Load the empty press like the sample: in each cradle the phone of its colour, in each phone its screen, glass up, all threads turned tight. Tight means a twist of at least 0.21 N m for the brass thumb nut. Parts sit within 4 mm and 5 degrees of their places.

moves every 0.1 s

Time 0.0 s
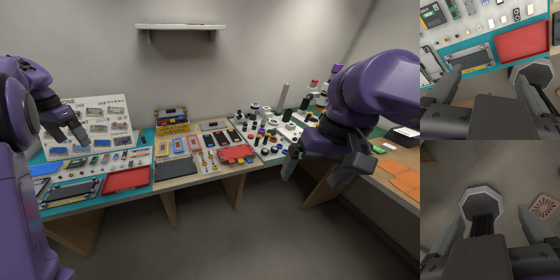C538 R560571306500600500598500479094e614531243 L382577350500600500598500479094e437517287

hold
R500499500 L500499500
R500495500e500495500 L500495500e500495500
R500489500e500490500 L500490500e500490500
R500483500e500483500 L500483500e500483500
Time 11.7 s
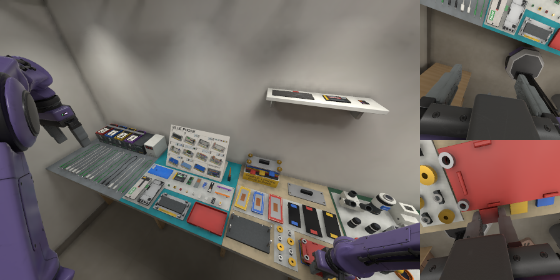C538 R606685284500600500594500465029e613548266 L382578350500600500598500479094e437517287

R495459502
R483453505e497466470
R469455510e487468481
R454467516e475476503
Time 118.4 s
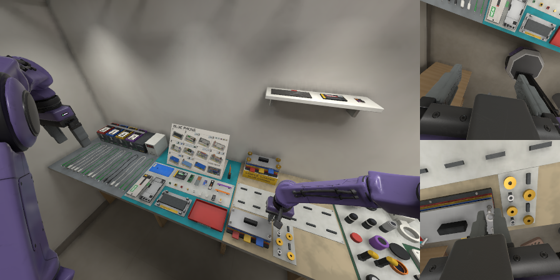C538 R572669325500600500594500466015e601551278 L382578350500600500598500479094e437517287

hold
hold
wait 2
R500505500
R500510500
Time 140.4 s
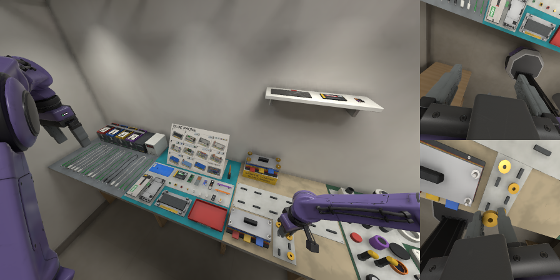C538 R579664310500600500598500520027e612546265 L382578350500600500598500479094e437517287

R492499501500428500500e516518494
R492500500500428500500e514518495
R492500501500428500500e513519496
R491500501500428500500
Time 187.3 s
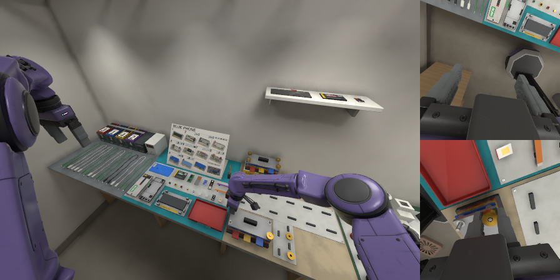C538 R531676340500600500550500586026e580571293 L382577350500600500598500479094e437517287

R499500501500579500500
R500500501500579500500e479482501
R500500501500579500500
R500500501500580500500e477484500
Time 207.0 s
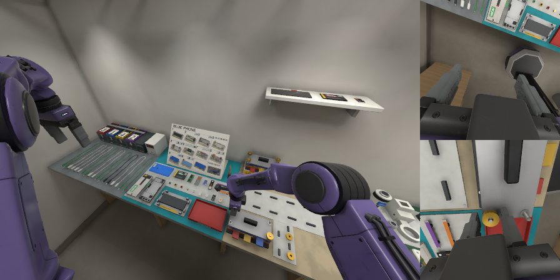C538 R531677340501600500479500402037e557558292 L382578350500600500598500479094e437517287

R500491500
R502482499500499500500
R505473497500496500500
R516472493500490500500e521476492
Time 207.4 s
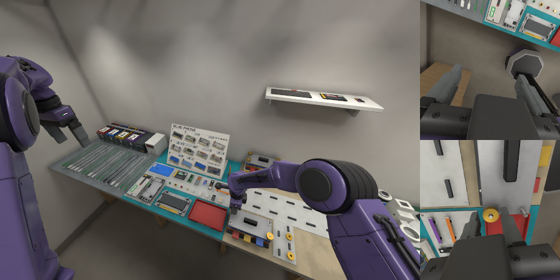C538 R532673340501600500481500402037e558555291 L382578350500600500598500479094e437517287

R531480487500480500500
R546490481500471500500
R556498478500464500500
R561501476499460500500
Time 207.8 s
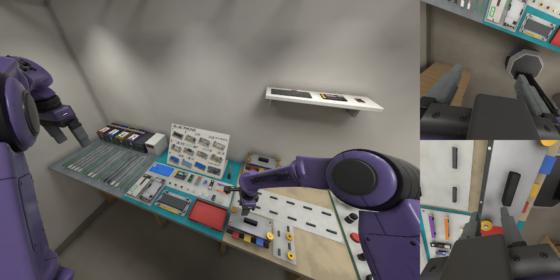C538 R544667335500600501508501400037e570548288 L382578350500600500598500479094e437517287

R563502474499459500500e559495484
R563502474499458500500e562498480
R564502474500458500500e562501476
R564503474500458500500e560503472
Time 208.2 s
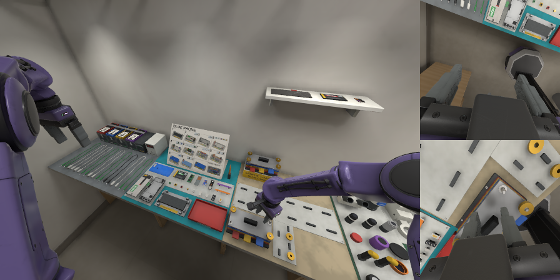C538 R564668327500600500552500415037e589546282 L382578350500600500598500479094e437517287

R564503474500459500500e558506468
R561503475500460500500e555508465
R558502476500463499500e550510464
R548502480499468499500e540510468
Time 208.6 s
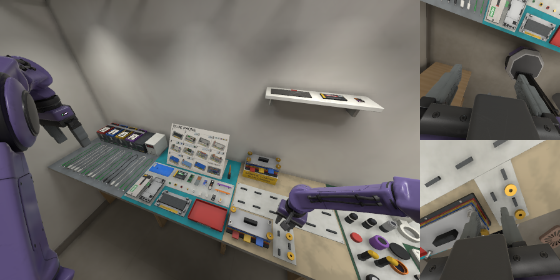C538 R585669319499600501584501446037e608548271 L382577350500600500598500479094e436517287

R536502485499476499500
R522501491499485500500
R511500495
R504500498500497500500
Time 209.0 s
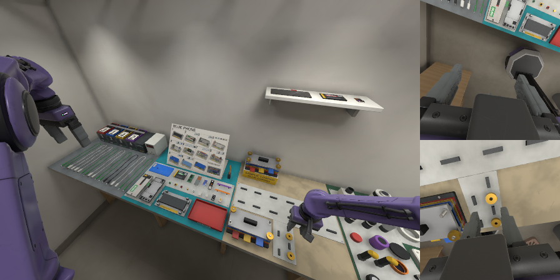C538 R594669315499600500594500465037e615551265 L382577350500600500598500479094e436517287

hold
hold
hold
R500504500
R500509500
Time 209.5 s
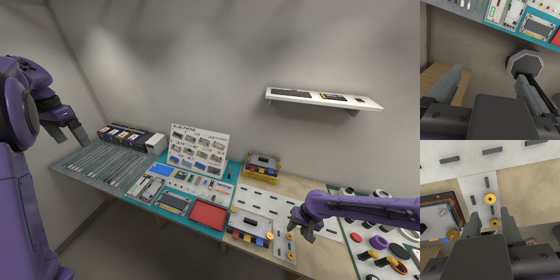C538 R594669315500600500594500466037e616551264 L382577350500600500598500479094e437517287

R500518500
R500526500
R500533500
R501536500e495523517
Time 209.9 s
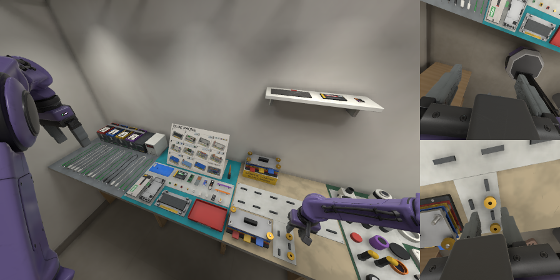C538 R594677315500600500594500466037e615555268 L382577350500600500598500479094e437517287

R501536500e495524516
R500534500e496524514
R500527500e495519512
R500520500e496515509
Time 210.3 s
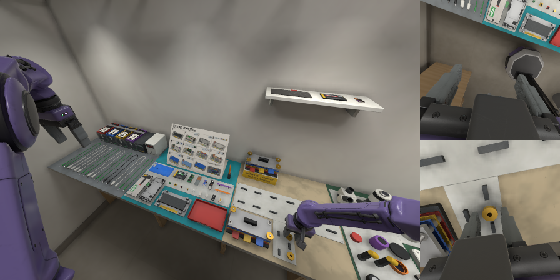C538 R594687315500600500594500466037e613563273 L382577350500600500598500479094e437517287

R500511500e497507505
Re499504502
hold
hold
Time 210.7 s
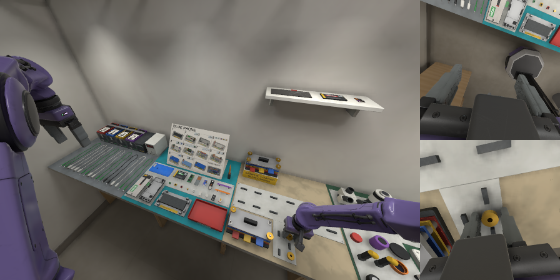C538 R595691315500600500594500466037e612564274 L382577350500600500598500479094e437517287

R500500499500500499480
hold
hold
R500500500500500500500
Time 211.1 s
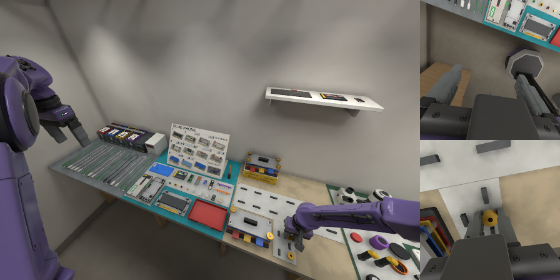C538 R595691315500600500594500466027e612564275 L382577350500600500598500479094e437517287

hold
hold
R500494500
R500485500
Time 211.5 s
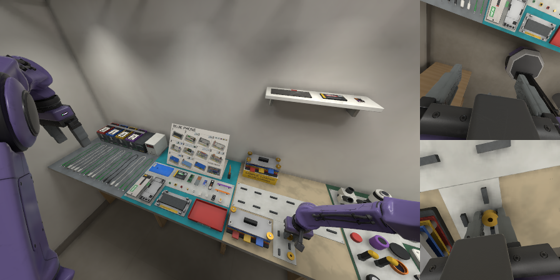C538 R595691315500600500594500466027e612564275 L382577350500600500598500479094e437517287

R500468500e507479486
R500453500e510470478
R499442500500497500500e511466472
R498439500500490500500e511468469
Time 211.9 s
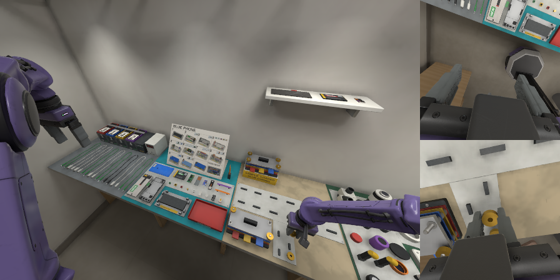C538 R595678315500600501594500467027e614556269 L382578350500600500598500479094e437517287

R495449502499475500500
R492464503499459500500
R489481505499444500500e511505489
R488491506500434500500e511512493
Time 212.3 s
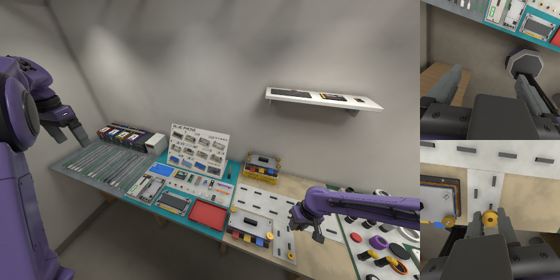C538 R592664316500600500600500504027e618551262 L382578350500600500598500479094e437517287

R487497506500429500500e510517497
R487499506500427500500e508518499
R486500506500427500500e507519501
R486500507501427500500
